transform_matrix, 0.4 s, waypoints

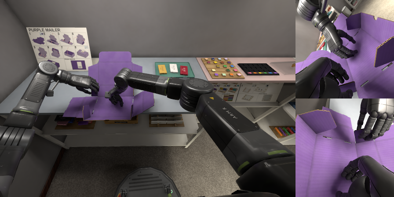R 515 136 801, -14 -12 -98, 54 82 -18, 34, tips 15 22 125, 21 70 125, 4 71 125, -13 73 122, -27 75 109. L 577 283 847, 24 -10 -97, 4 99 -10, 22, tips 16 -29 124, 21 -66 125, 4 -66 125, -12 -66 122, -28 -69 109. Base. Head -5 47. Camera 104 -6 1339, 63 -6 -77, -8 -100 1
right matrix: -0.828 0.543 -0.142 0.515 0.559 0.820 -0.123 0.136 0.049 -0.181 -0.982 0.801; gripper: 0.034; thumb: 0.015 0.022 0.125; index: 0.021 0.070 0.125; middle: 0.004 0.071 0.125; ring: -0.013 0.073 0.122; little: -0.027 0.075 0.109
left matrix: -0.970 0.037 0.239 0.577 0.013 0.994 -0.104 0.283 -0.241 -0.098 -0.965 0.847; gripper: 0.022; thumb: 0.016 -0.029 0.124; index: 0.021 -0.066 0.125; middle: 0.004 -0.066 0.125; ring: -0.012 -0.066 0.122; little: -0.028 -0.069 0.109
base: 0.000 0.000 0.000
head: -0.082 0.813

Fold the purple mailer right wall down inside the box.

right matrix: -0.825 0.544 -0.154 0.516 0.563 0.813 -0.145 0.131 0.046 -0.207 -0.977 0.788; gripper: 0.050; index: 0.021 0.089 0.126; middle: 0.003 0.086 0.129; little: -0.027 0.074 0.109
left matrix: -0.970 0.037 0.239 0.579 0.012 0.994 -0.105 0.283 -0.241 -0.099 -0.965 0.845; thumb: 0.016 -0.028 0.124; ring: -0.012 -0.067 0.122
base: 0.000 0.000 -0.001
